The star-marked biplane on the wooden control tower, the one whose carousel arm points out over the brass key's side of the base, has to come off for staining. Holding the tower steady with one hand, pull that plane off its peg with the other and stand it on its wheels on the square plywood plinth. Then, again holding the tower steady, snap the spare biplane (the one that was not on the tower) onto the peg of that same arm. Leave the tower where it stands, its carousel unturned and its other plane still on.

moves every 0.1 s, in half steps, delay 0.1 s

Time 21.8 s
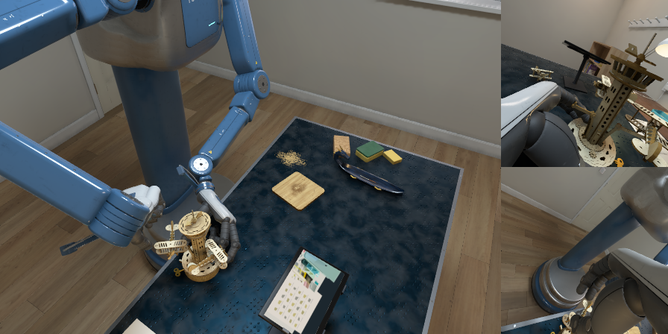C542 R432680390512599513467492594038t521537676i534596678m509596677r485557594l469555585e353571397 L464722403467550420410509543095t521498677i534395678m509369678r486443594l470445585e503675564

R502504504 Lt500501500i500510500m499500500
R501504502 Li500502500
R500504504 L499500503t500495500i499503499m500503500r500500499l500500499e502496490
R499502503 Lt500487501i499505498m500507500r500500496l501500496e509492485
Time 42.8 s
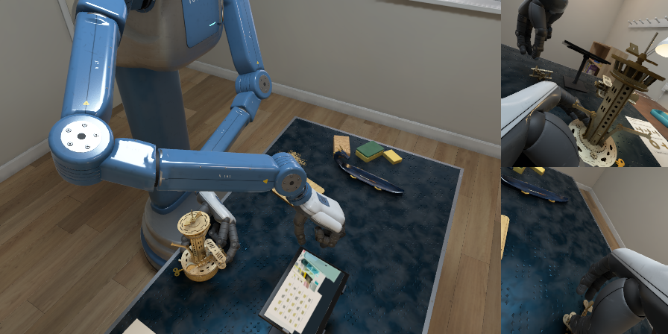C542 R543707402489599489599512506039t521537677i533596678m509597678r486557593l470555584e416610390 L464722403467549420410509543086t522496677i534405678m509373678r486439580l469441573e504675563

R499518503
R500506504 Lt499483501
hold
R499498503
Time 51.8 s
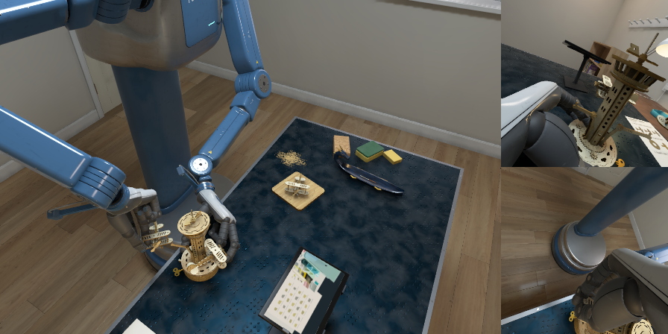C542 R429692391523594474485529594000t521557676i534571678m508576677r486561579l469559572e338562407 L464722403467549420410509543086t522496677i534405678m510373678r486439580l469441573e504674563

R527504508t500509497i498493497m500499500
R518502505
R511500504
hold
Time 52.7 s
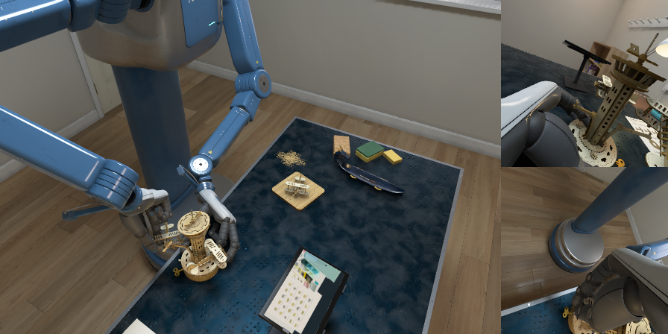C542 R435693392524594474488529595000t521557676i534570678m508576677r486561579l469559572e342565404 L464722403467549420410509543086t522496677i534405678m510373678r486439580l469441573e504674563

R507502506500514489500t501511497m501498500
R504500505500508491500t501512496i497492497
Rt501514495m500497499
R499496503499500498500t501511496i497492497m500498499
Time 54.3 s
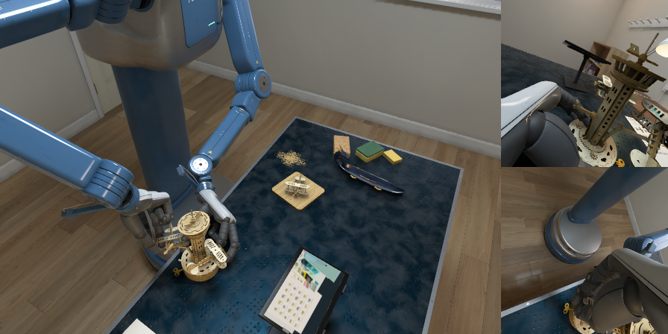C542 R435696393526591469496533594000t521557676i534571678m509576677r486561579l469559572e340564405 L464722403467549420410509543086t522496677i534405678m509373678r486439580l469441573e504674563

R503498497
R502498495503502501500
R504496494506502504500
R505498491514502507500t501510497
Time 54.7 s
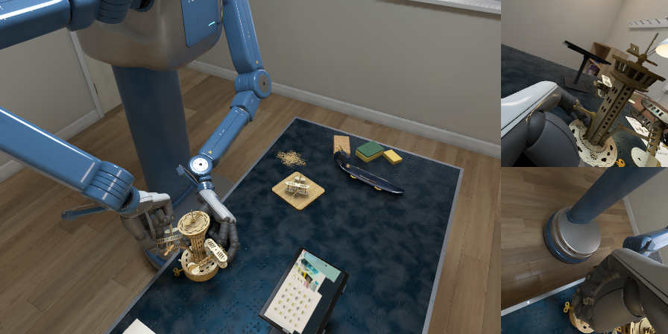C542 R436696392526592470497531595000t521557676i534570678m509576677r486561579l469559572e341564405 L464722403467549420410509543086t522496677i533405678m509374678r486439580l469441573e504674563

R504500489519502509500t501512496i497492497
R502500490524502509500t501513496m500497499
R502500490522502510500t501514496i497491497
R501500493517502510500m500496499
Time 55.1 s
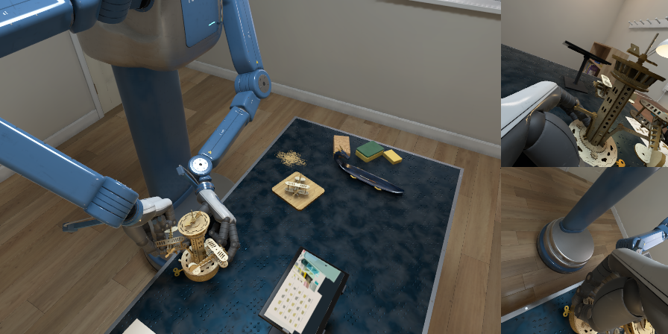C542 R436696390519597485496516599000t521558676i534571678m509577677r486561579l469559572e346569401 L464722403467549420410509543086t522496677i533405678m509374678r486439580l469441573e504674563

R503500497513502510500
R500498500508502509500
R501498502507502510500
R499500503508500509500t501511496i497492497m500497499 Lt499482500
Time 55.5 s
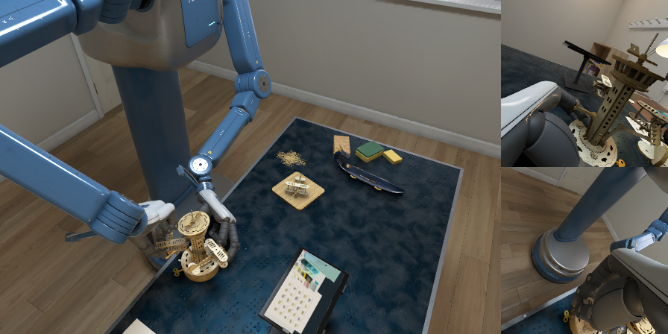C542 R436697390514599492496508600000t521558676i534570678m509577677r486561579l469559572e350572399 L464722403467549420410509543086t522496677i533405678m509374678r486439580l469441573e504674563

R500502504512500508500t501509497i497493498m500498500
R498504505510500507500t501510497i497493497
R499504507506500504500t501512496i497492497m500497500
R499504507t502514495i497491496m500497499
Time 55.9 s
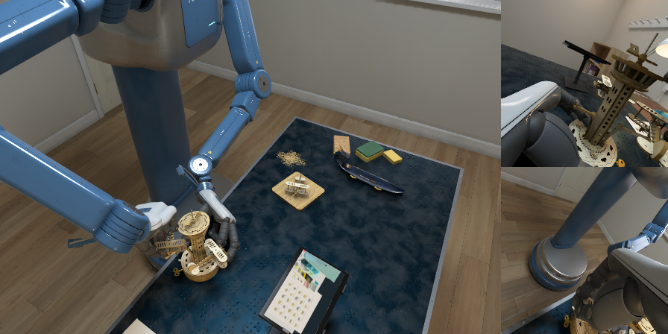C542 R436697390510599499496501600000t521557676i534571678m509576677r486561579l469559572e353574397 L464722403467549420410509543086t521496677i533405678m509374678r486439580l469441573e504674563

Rm500496499
hold
Rt501514495m500497499
hold
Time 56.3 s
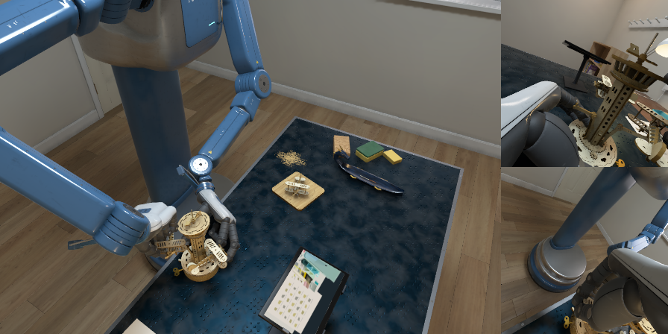C542 R436697391510599500496500600000t521557676i534571678m508576677r486561579l469559572e353575397 L464722403467549420410509543086t521496677i534405678m509374678r486439580l469441573e504674563

hold
R500500500503494503500
R501500497505490502500
R500500500501498502500
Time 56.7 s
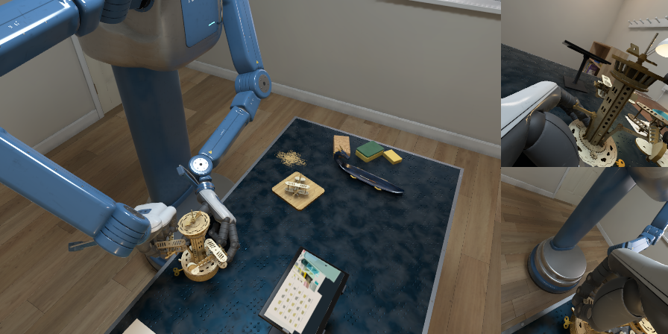C542 R436697391510599502494498600000t521558676i534570678m508576677r486561579l469559572e354575397 L464722403467549420410509543086t521496677i534405678m509374678r486439580l469441573e504674563

R498500505496508502500
R497502508496506502500
R499504503499496503500t501512496m501498500
R501506502t501514495m500497499
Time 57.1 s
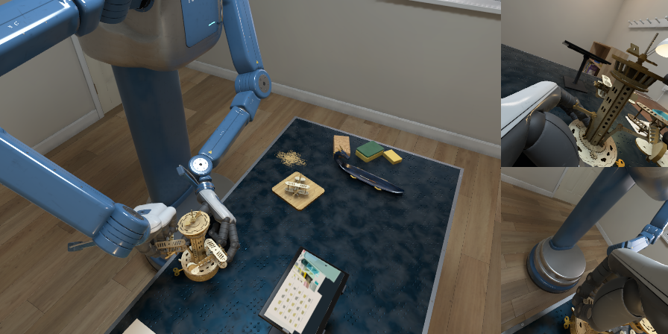C542 R436698391511599501496499600000t521557676i534570678m508576677r486561579l469559572e354575397 L464722403467549420410509543086t521496677i534405678m509373678r486439580l469441573e504674563

R499506503497498503500m500497500
R497508503
R497508503495500504500t502514495i498494497m500495498
R499508503495500504500
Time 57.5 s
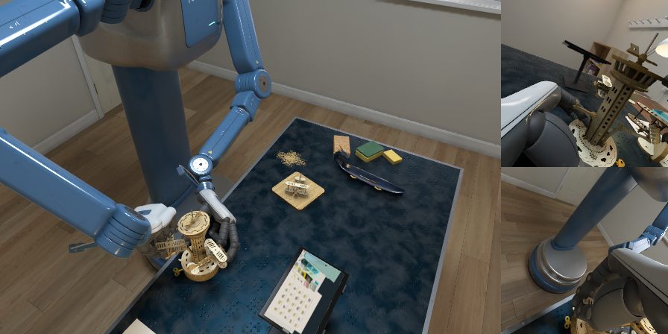C542 R436698391511599501494499600000t521557676i534570678m508575676r486561579l469559572e354575396 L464722403467549420410509543086t521496677i534405678m509373678r486439580l469441573e504674563

R499508503
hold
R499506503497500503500
hold
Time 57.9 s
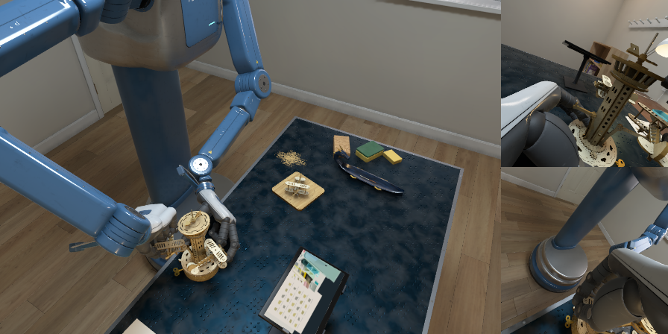C542 R436699391511599500494501600000t522558676i534570677m508574675r486561579l469559572e354575396 L464722403467549420410509543086t521496677i534405678m509373678r486439580l469441573e504674563

hold
R500506504493498505500
R501504506490498507500
R501504506490498507500
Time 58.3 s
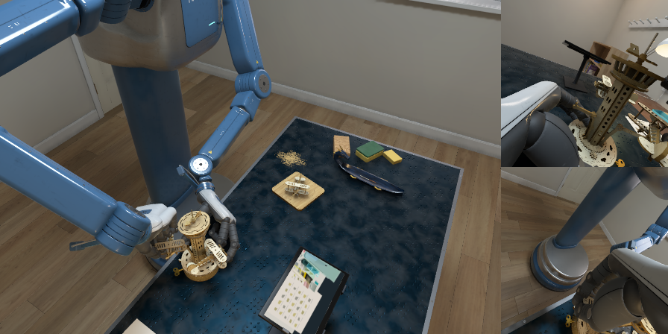C542 R436699391511599498494503600000t522558676i534570677m508574675r486561579l469559571e354575397 L464722403467549420410509543086t521496677i534405678m509373678r486439580l469441573e504674563

R500506504492498508500
R498508505492500508500
R498508505493504510500
R498506505
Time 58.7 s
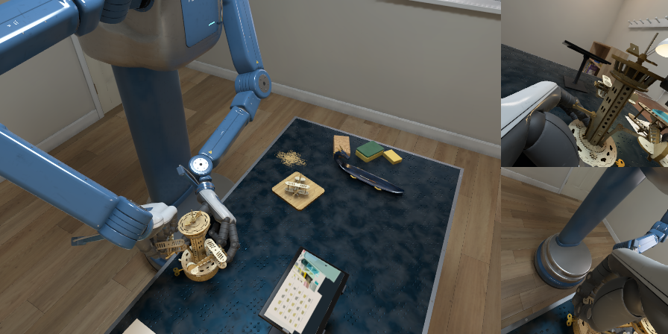C542 R436699391510599494494506600000t522558676i534570677m508573675r486561579l469559571e353575397 L464722403467549420410509543086t521496677i534405678m509373678r486439580l469441573e504674563

hold
hold
hold
R499508503499492507500
R501508502498484505500
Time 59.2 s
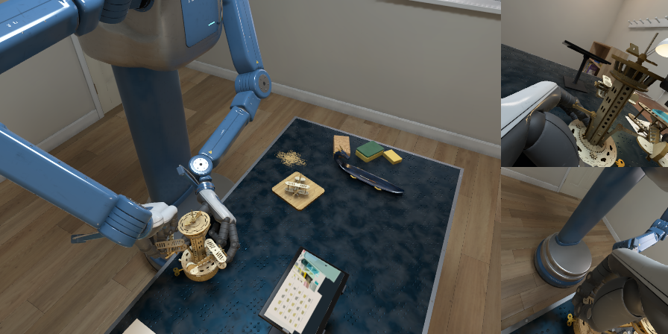C542 R436699391509599494495507600000t522558676i534570677m508573675r486561579l469559571e353574397 L464722403467550420410509543086t521496677i534405678m509373678r486439580l469441573e504674563

R501508502496480506500
R501508502496482506500
R499508503495492504500
R499508503495502504500
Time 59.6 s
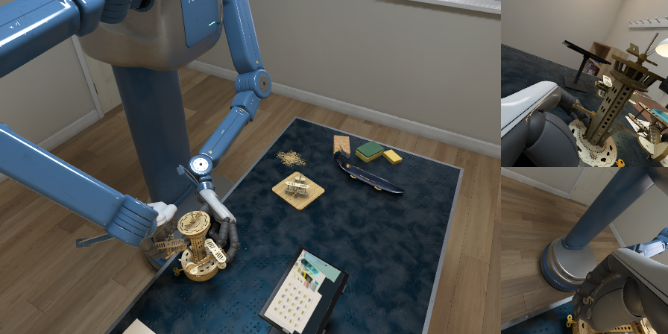C542 R436700391509599495483507598000t522558676i534570677m508571673r486561580l469559572e355576396 L464722403467550420410509543086t521496677i534405678m509373678r486439580l469441573e504674563

R500510504495508502500
R499510503495508502500
R499510503495502504500i498493498m501501502
R499510503498496505500
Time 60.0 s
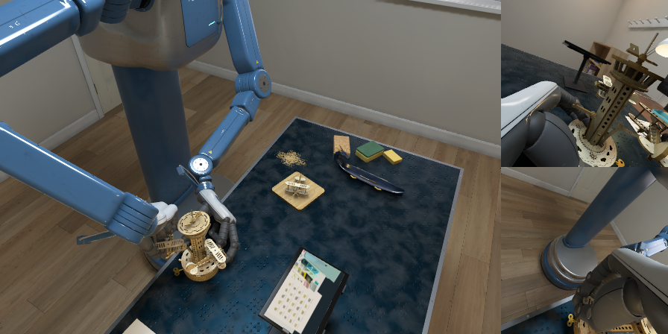C542 R436700391509599491487510599000t522558676i534570677m508570673r486561580l469559572e354575396 L464722403467549420410509543086t521496677i534405678m509373678r486439580l469441573e504674563

hold
Rm500503503
hold
hold
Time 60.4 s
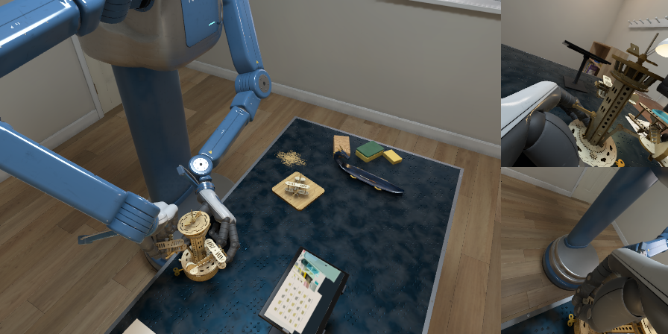C542 R436700391509599492485510598000t522557676i534570678m508569672r486561580l469559572e354576396 L464722403467550420410509543086t521496677i534405678m509373678r486439580l469441573e504674563

R500504500501500502500
R500502500503500501500 Lt501482501
R500500500504500500500
R498496501507500501500
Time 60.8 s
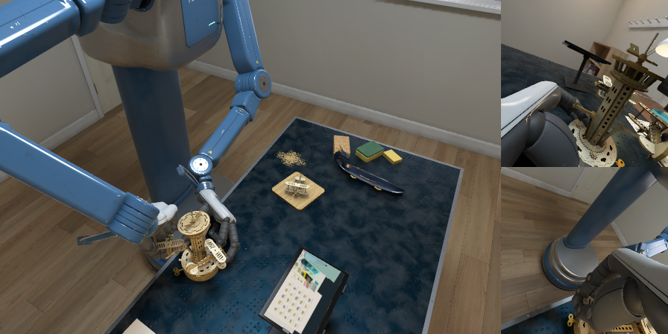C542 R436700391509599493485509599000t522557676i534570678m508569673r486561580l469559572e355576396 L464722403467550420410509543086t521496677i534405678m509373678r486439580l469441573e504674563

R498494501507500501500
R498492501506500499500
hold
Rt502511496m501503502
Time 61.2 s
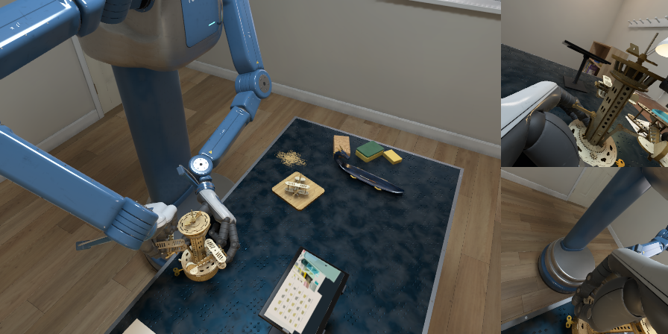C542 R436699391510599498485504599000t522558676i534571678m508571674r486561580l469559572e355576396 L464722403466550420410509543086t521496677i534405678m509373678r486439580l469441573e504674563

Rt502512496i497492497m501501501
Rt502513496
hold
Rt501506498i498496498
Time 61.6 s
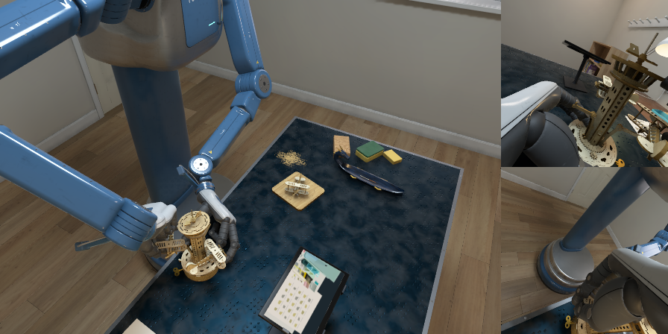C542 R436699391510599498485504599000t522558676i534571678m508571675r486561580l469559572e355576396 L464722403466550420410509543086t521496677i534405678m509373678r486439580l469441573e504674563

R499498503t500500499i500499500m500499500
R499500503502500499500t500499500i500501500m500501500
hold
Rt500500499i500501500m500503500
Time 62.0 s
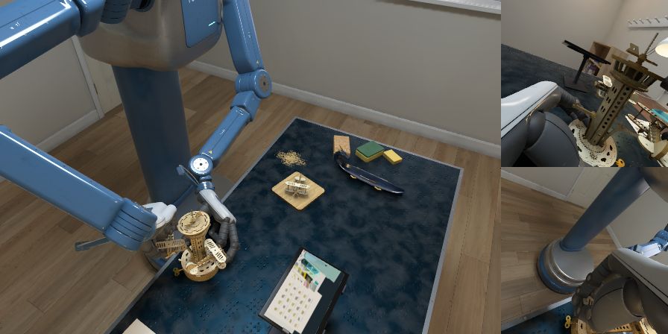C542 R436699391511599498485503599000t522556676i535572678m508570674r486561580l469559572e355576396 L464722403466550420410509543086t521496677i534405678m509373678r486439580l469441573e504674563

Rt500499500i500501500
R499496503t500495500i500505500m500507501r500500501l500500501
R497496503499500498500t500491501i499515500m501515503r500500505l500499503
R498496505t500488501i499515498m501522504r500498505l501497509
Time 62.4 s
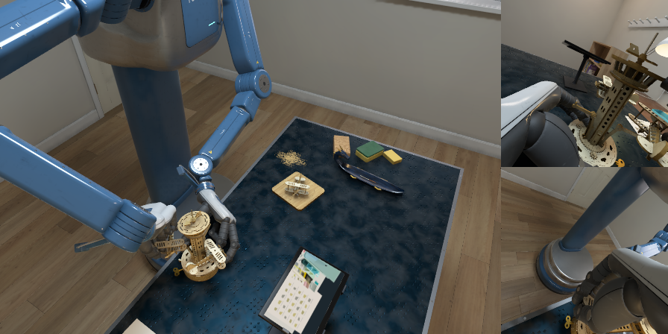C542 R436699391511599498485503599000t522555676i535574678m508573674r486561580l469559572e355576396 L464722403466550420410509543086t521496677i534405678m509373678r486439580l469441573e504674563

R497494508501500497500t499487500i498518497m502525503r500497509l502495510
R499494507501498497500t499487500i498520497m502526503r500499505l501498511
R498494505501498497500t500490500i496517497m502525502r499501504l501499508
R498494505i496509499m503520503r500500503l500501508
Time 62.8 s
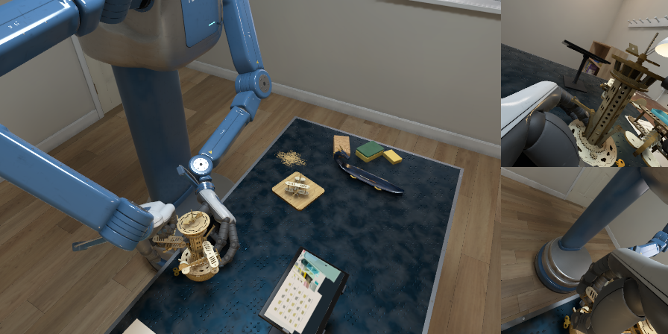C542 R436699391513599498486504599037t521540676i535600676m508595675r486558589l470554583e354575397 L464722403466550420410509543086t521496677i534405678m509373678r486439580l469441573e504674563

Rt500499501i496500500m503515503l500501505
Ri497496500m504511503
Rt500501500i497494501m504509503r500499501l500500503
Ri497491501m504508503l500500502
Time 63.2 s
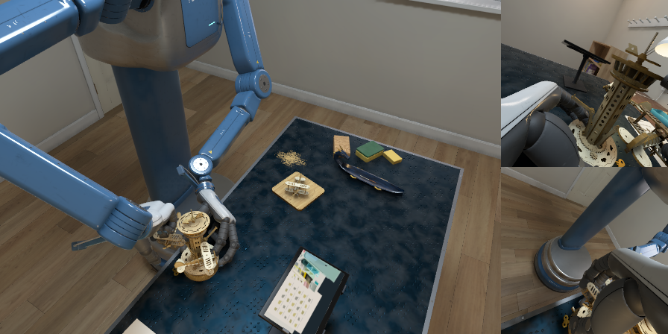C542 R436698391514599498486504599053t521535677i534612676m507605676r486558593l470555590e353574397 L463722403466550420410509544086t521497677i534405678m509374678r486439580l469441573e504674563

Ri498487501m505507504r500499501l500499500
Ri498485500m505506504
Ri498484500m505506504l500500498
Ri497484499
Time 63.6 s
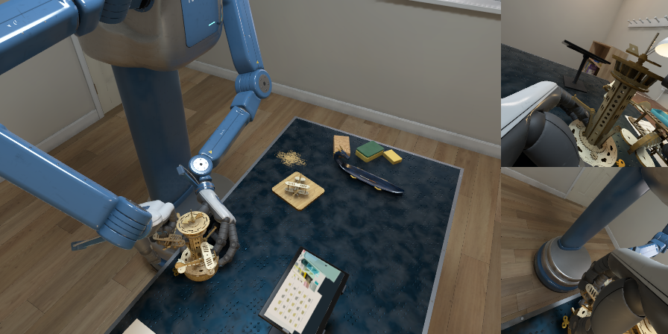C542 R436698392514599498486504599048t521535677i534607678m508602678r486557594l470554590e353574397 L464722403466550420410509543086t522497677i533405678m509374678r486439580l469441573e504674563

Ri497485498l500501498
R499500503i497485497m504510503l500501497
Ri497485497m504511503l500501496
Ri496485496m504512503l500501496
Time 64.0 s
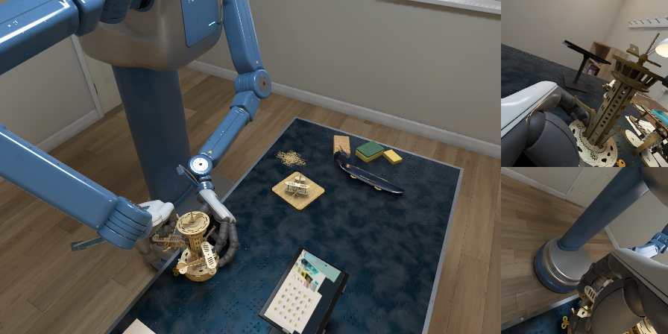C542 R436698392514599499485503599044t521535677i535602679m509598678r486557594l470555588e353574397 L464722403467549420410509543086t522497677i533405678m509374678r486439580l469441573e504674563

Ri496485496l500501497
Ri496485496m503514503
Ri496485496l500500499
R499498503500500500500i496484496m503515504
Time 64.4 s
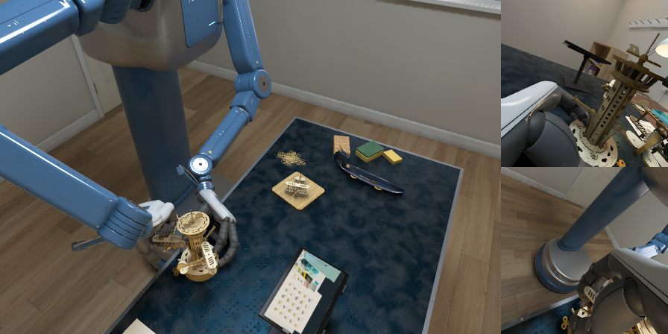C542 R436698392514599499485503599042t521535677i535600679m509596677r486557594l470557584e353575397 L464722403467549420410509543086t522497677i533405678m509374678r486439580l469441573e504674563

R497498503495502498500m503516504l500499500
R496496506489508496500m503517504
R493494510483514496500i496484495
R492492512481520497500i495483495m503518504l500499501
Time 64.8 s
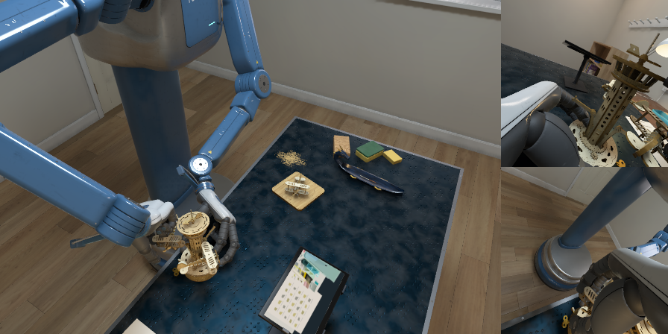C542 R436698392515599495488507599042t521535677i535600679m509597677r486557594l470556583e351573398 L464722403467549420410509543086t522497677i533405678m509374678r486439580l469441573e504674563

R492492512480522498500
R492492512480524500500m503518504l500500501e469482520
R495492513479522503500i496483495 Le500498491
R494494516480520504500i499492498
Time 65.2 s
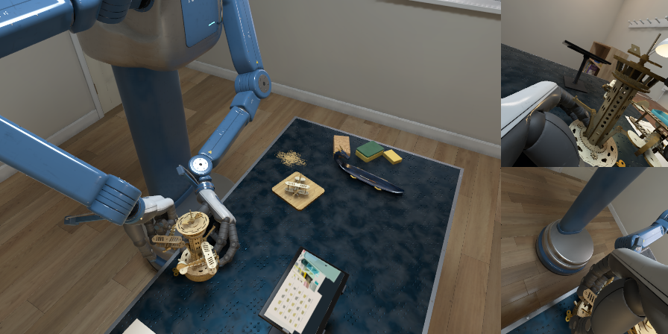C542 R434696393514597479503520598040t521535677i531591676m510601678r486557594l470555584e345567402 L464722403467549420410509543086t522497677i533405678m509374678r486439580l469441573e504675563

R495496513485514505500i499495498m502514503
Ri500497499
Ri500498499m501512503
Ri500499500
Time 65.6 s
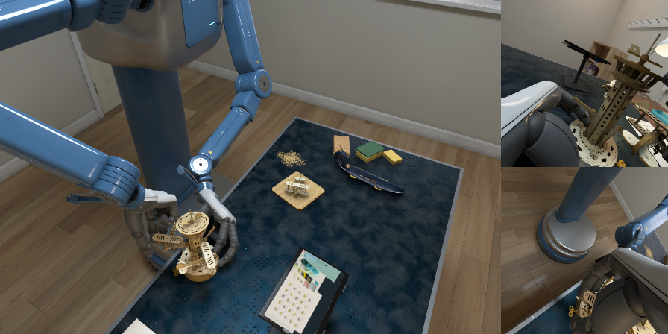C542 R434695394510594468513531594040t521535677i531591676m510603678r486557594l470556585e342565404 L464722403466549420410509543086t522497677i534405678m509374678r486439580l469441573e504674563

Ri501500500m501510503
Ri501500500m501509503
Ri501501500m501508503
Ri501501501m500506503
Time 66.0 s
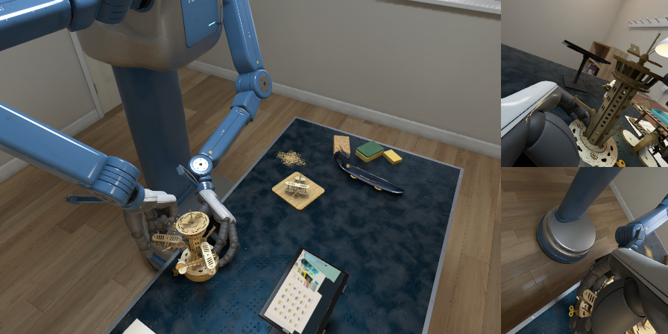C542 R434695394510594468513530594042t521535677i532594677m510604678r486557594l470556585e342565404 L464722403466550420410509543086t521497677i534405678m509374678r486439580l469441573e505674563

Ri501501501
R497500503499500498500i500501500m500504502e495506502
R495500504498500496500i500501500m501504502
R494498507498498495500m501503501
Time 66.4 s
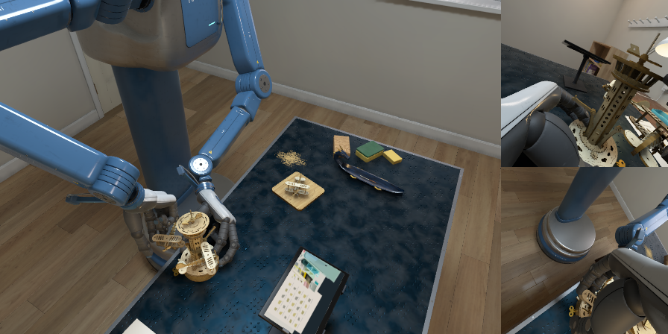C542 R434695394510594468514530594043t521535677i534596678m509604679r486557594l470556585e341565404 L464722403466550420410509543086t522497677i534405678m509374678r486439580l469441573e505674563

R495498509498498495500i500501500m501502501 Lt499481501i499510498m501506499
R498500510498500495500i500501500m500501500
R498500510499500494500m500499500
R498498510i500501500m500499499
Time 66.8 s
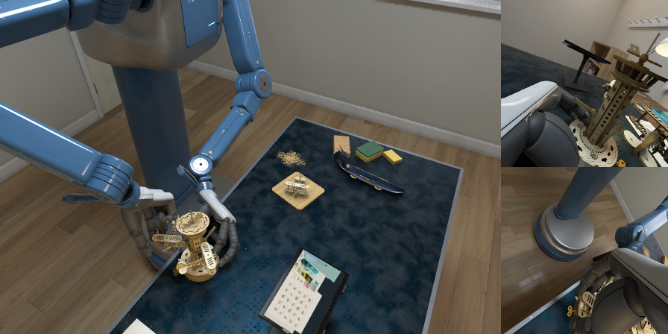C542 R433695395514593467515531594044t521535677i534597678m510604680r486557594l470556585e339563406 L464722403466550420410509543086t522496677i534405679m509374678r486439580l469441573e505674563

R500498509498500496500m500499499
Rm500499499
R500498504499500498500m499499500
Rm499499500
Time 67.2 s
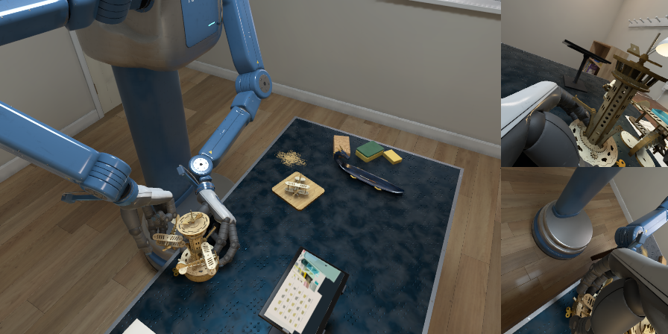C542 R433695396517593466516531594044t521535677i534598678m510602678r486557594l470556585e338563407 L464722403466550420410508543086t522496677i534405679m509374678r486439580l469441573e505674563

Rm500498500
hold
R501496506499502498500
R500494511499504498500
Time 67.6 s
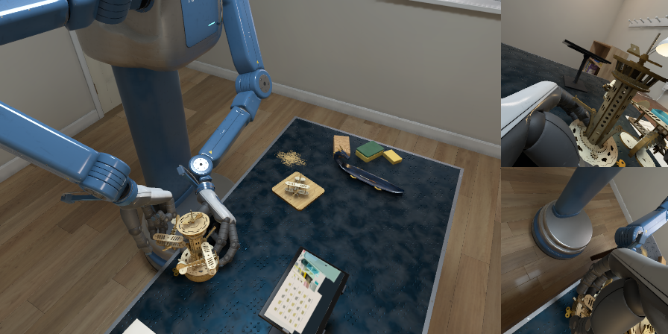C542 R433695396517593466516531594042t521535677i534598678m509600678r486557594l470556585e338562407 L464722403466550420410508543086t522496677i534405679m509374678r486439580l469441573e505674563

R500490515499510494500m500499499
R501486517498516490500
R501482517499524487500m500499500
R501480517497528484500
